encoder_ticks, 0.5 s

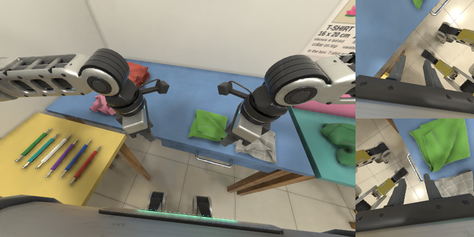R joints 105 51 -106 137 90 -71 21, 307 -128 913, 7 16 -99, 91 -42 0, 40. L joints 83 48 -83 137 85 -85 18, 305 110 912, 6 -16 -98, -94 -34 0, 40. Torso joints 365. Base. Head 5 52. Camera 115 6 1231, 61 5 -79, 9 -100 0
3240,2628,847,3612,3070,1237,2282,40,2987,2595,1109,3601,3012,1078,2253,40,365,0,0,2048,2104,2640

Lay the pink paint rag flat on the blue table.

3238,2627,847,3609,3071,1238,2275,40,2987,2597,1109,3603,3011,1077,2259,40,365,0,0,2235,2104,2639
